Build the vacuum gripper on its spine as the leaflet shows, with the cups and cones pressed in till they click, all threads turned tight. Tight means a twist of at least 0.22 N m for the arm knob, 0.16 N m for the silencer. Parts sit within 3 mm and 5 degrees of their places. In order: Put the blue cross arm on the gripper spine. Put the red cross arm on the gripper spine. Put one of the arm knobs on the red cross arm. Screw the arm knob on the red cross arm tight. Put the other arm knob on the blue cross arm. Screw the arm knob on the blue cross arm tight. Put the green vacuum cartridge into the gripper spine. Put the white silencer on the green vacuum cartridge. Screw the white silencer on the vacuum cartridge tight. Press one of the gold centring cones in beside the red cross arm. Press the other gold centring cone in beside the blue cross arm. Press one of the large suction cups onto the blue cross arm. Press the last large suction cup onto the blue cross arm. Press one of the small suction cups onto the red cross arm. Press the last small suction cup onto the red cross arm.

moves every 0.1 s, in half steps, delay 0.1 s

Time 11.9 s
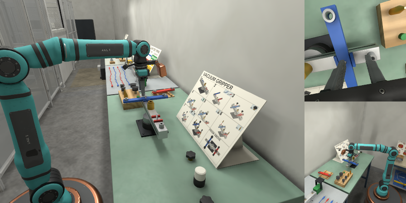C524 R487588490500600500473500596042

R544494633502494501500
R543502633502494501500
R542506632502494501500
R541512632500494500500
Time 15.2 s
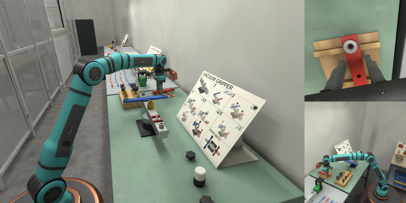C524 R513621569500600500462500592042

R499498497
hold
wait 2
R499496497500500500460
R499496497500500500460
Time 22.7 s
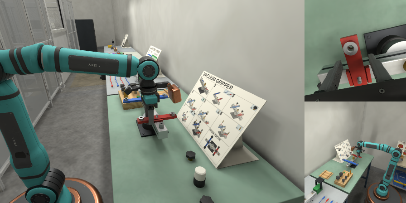C524 R497599423500600500474500597055

R498472501
R506456485
R520444458
R537450425
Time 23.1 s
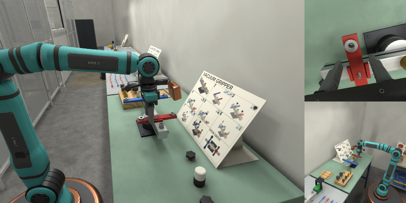C524 R498595422500600500474500597055

R552466400
R559482383
R563494376
R563498374
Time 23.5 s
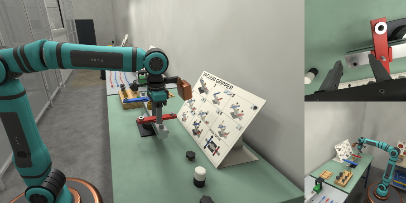C524 R507589406500600501474499597055

R563498374
R564500376498498499500
R564508376
R563518376
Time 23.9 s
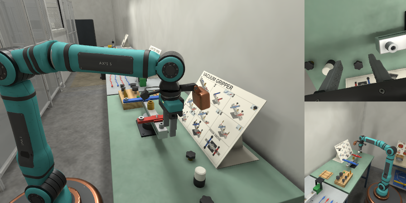C524 R518590385500600501474499596055

R561526378
R560536380
R559544384
R558554387
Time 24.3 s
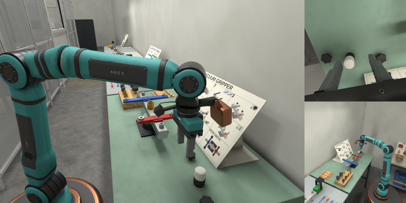C524 R529594364500600501473499596055

R555564393498498499500
R548572403
R539578421
R526574445
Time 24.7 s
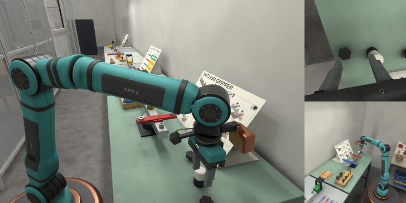C524 R538606346500600501472499596055

R513562470
R504544487
R499522498
hold
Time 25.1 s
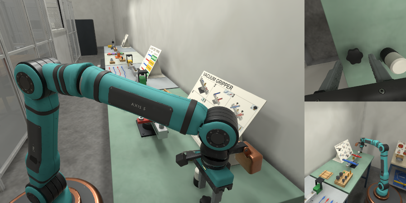C524 R541616341500600500472500596055

hold
hold
R498510499
R496524499
R496534499
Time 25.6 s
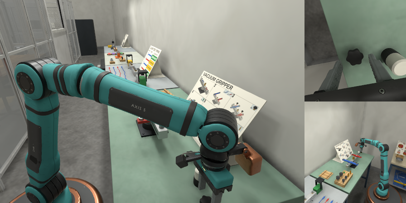C524 R541617341500600500472500596055

R496534499
R498522501
hold
hold
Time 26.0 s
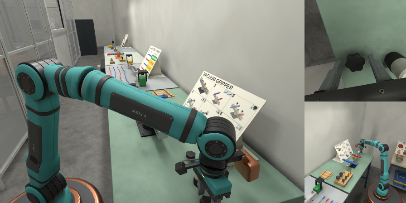C524 R541623341500600500472500596055

hold
R498498499500500500460
R498498499500500500460
R498498499500500500460
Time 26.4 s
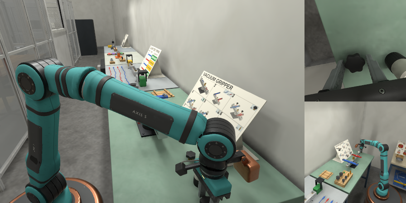C524 R541624341500600500472500596039

R496498499500500500490
R496494499500500500490
R496480501500498500490
R497462503500496500500
R495442509500490500500
R492428514500482500500
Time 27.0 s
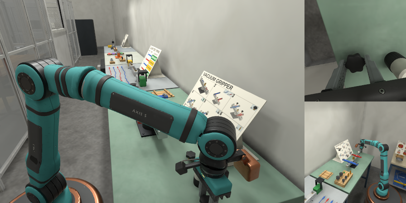C524 R541622341500600500471500596039

R485418529500470500500
R479410542500460500500
R471402562501450498500
R466402577500440500500
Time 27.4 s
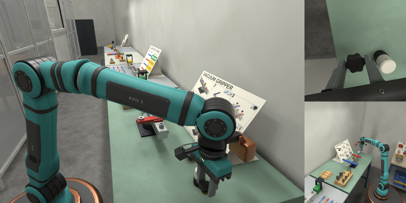C524 R539609345500600500457500591039

R460404592500430500500
R456412599500422500500
R454422606502418501500
R450432611501416501500
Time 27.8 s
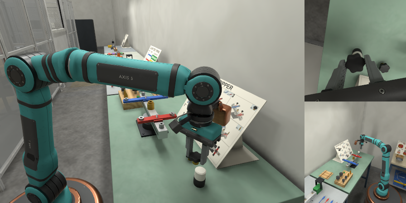C524 R533593359500600499426501568039

R449444618501414502500
R448456622502414499500
R448470625502414499500
R444482627502416501500
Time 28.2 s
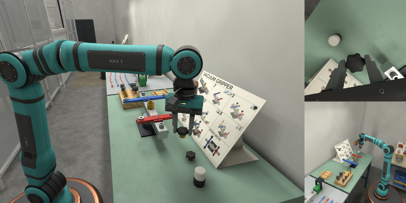C524 R525583378500600499403500524039

R444492629500418502500
R444498629500422502500
R444500630502426500500
R445502626502434500500
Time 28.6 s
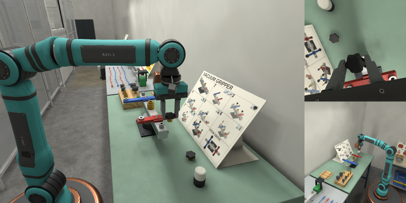C524 R516581400500600499403500475039

R449510620502444501500
R454520607502456501500
R467530576502470501500
R479536544
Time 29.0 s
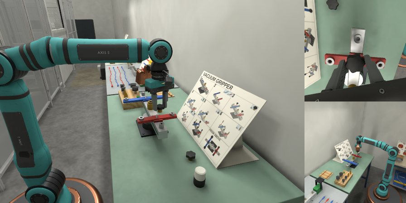C524 R508583420500600499418500443039

R491528518
hold
hold
hold
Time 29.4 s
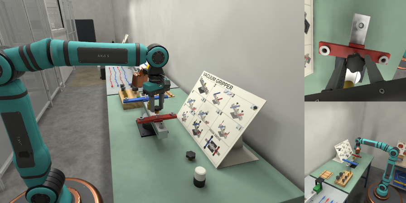C524 R506588426500600500422500438039

hold
R497500500
R497504500
R497508500
R498510499
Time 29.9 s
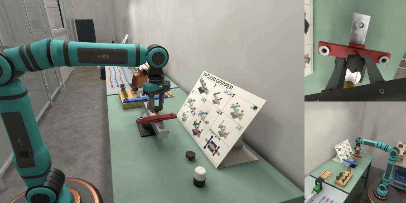C524 R506588426500600500422500438039

R498512499
R498512499
R497512500
R497510500
